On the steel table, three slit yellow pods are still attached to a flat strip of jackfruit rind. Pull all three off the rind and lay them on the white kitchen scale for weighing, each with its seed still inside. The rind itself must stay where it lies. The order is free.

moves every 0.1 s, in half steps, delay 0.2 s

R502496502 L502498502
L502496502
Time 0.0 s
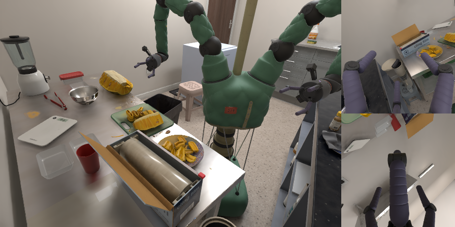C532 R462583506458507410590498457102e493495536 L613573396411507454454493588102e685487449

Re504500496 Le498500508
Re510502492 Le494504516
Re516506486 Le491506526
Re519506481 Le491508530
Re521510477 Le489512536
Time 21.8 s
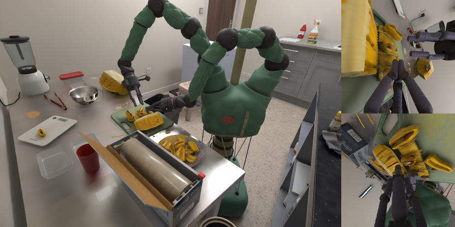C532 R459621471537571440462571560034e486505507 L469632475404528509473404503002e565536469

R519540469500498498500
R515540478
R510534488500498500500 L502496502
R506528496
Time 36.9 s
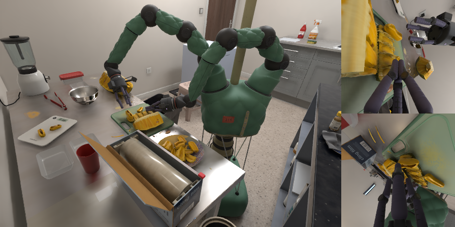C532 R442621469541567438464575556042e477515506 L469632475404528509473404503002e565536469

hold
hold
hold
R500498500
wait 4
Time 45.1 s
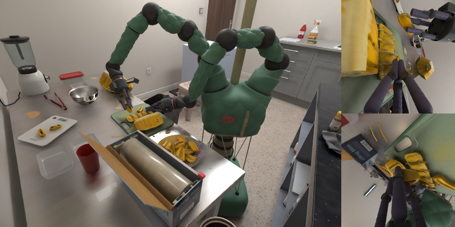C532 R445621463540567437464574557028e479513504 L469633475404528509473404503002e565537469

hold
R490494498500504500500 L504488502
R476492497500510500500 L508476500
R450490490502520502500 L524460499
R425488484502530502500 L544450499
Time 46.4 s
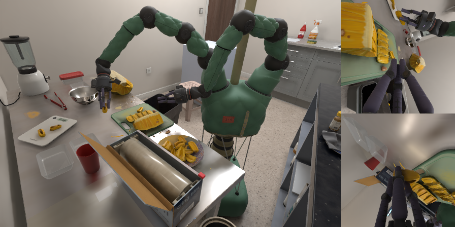C532 R412617455508570429494571570028e475518503 L491615473404528510473404503024e580516465

R381490478500550502500 L528478499
R371494476498550504500
R365494472498550504500
R365498472496550504500
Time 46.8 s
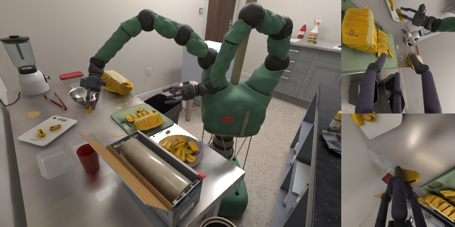C532 R393616452488571430513571569028e472522501 L497611473404528509472404503061e585511464

R369500474496552504500
R373502476496552504500
R375504476496552504500
R377506476496552504500
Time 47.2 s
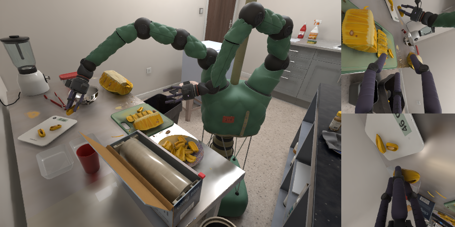C532 R372617447469570435530572563028e467532497 L497610473404528509472404503061e585511464

R385510478496550504500
R397514479496548504500
R413530485496538504500
R434546486
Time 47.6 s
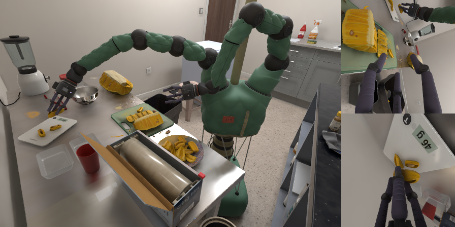C532 R353619444452568445545573551028e463545491 L497610473404528509472404503061e585511464

R456560493
R476564497500506502500
R490554500
R500540502e506586492
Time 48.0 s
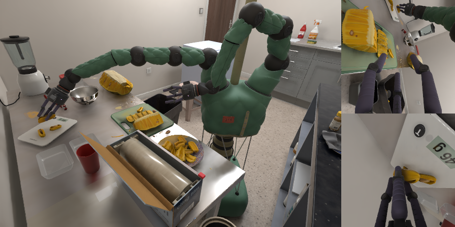C532 R343628442446567449549574546028e460566488 L497610473404528509472404503061e585511464

R506522502e506550496 Le498504500
Re504522500
hold
hold
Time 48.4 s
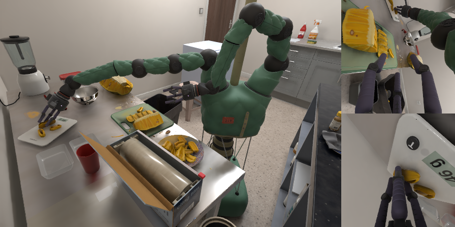C532 R342633442445567450549574545028e461576487 L497610473404528510472404503061e586511464

hold
hold
hold
hold
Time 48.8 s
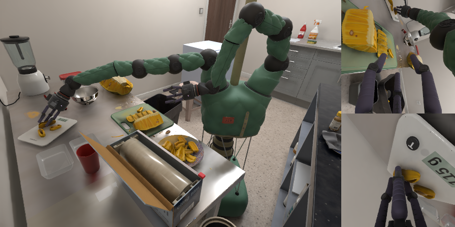C532 R342633442445567450549574546028e461577487 L497610473404528510472404503061e585511464

R508496504500500500513
hold
hold
hold
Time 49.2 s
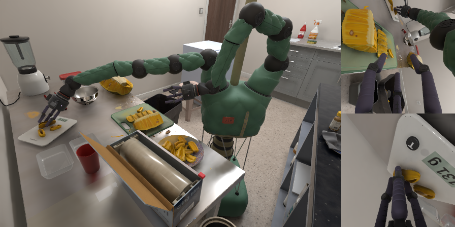C532 R342633442445567450549574546028e461577487 L497610473404528510472404503061e585511464

hold
R508494502
R508486502
R510474504
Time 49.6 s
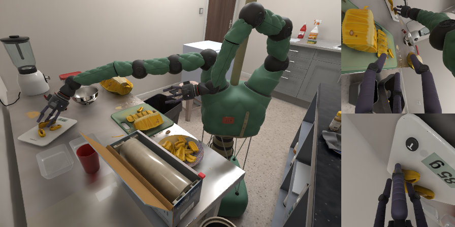C532 R342634442446567450549574546041e461577487 L497610473404528510472404503061e585511464

R516448510498500500540
R523414517500500500540
R535390531500500500540
R551380544500500500540
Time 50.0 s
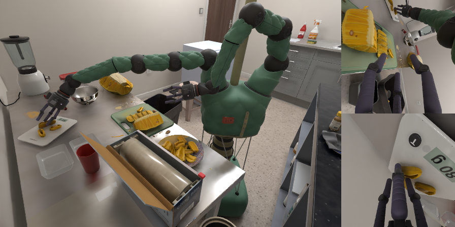C532 R343628443445567449549574545041e460564488 L497610473404528510472404503061e585511464

R564384554500500500540
R570390560500500500540
R564404556500500498526
R551426544
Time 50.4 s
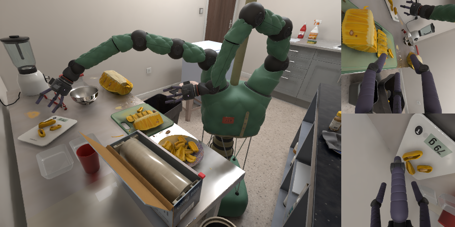C532 R351610450445566450549575545095e465536494 L497610473404528510473404503061e585511464

R535450531
hold
R510486508500498500500
hold
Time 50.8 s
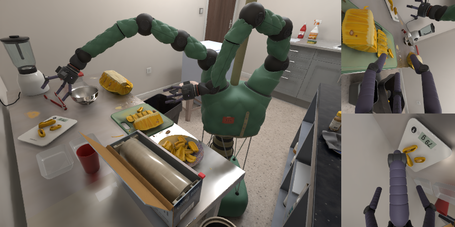C532 R358600455445567450550574545102e471524497 L497610473404528510472404503061e585511464

hold
hold
hold
hold
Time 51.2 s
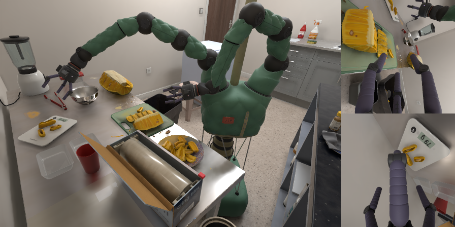C532 R358600456445567449549574545102e471523497 L497610473404528510472404503061e585511464

hold
hold
hold
hold
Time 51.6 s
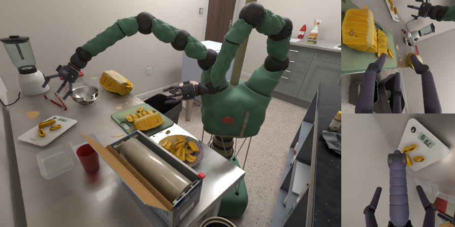C532 R358600456445567449549574545102e471523497 L497610473404528510472404503061e585511464

hold
hold
hold
hold
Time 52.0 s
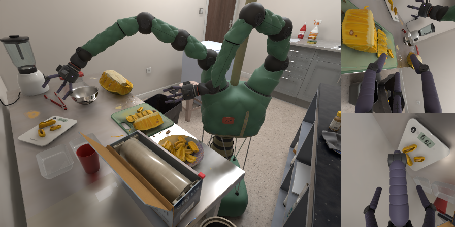C532 R358600456445567449549574545102e471523497 L497610473404528510472404503061e585511464

done
